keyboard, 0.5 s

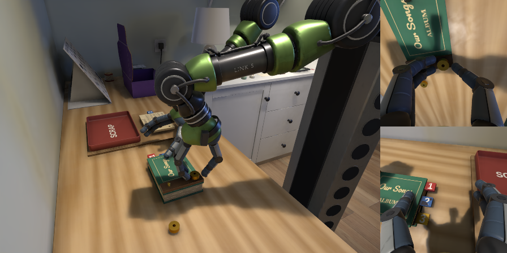R -98 371 588, -69 56 -45, -60 -9 80, 120, tips 0 -69 145, 12 68 147, -12 68 147. L 20 360 436, -8 100 -2, 99 9 14, 29, tips 0 24 145, 12 -23 146, -12 -22 146. Base. Camera 423, 1 47 88, 100 -2 0

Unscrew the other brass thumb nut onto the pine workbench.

R> x2 L> a2 r1 s2 e59
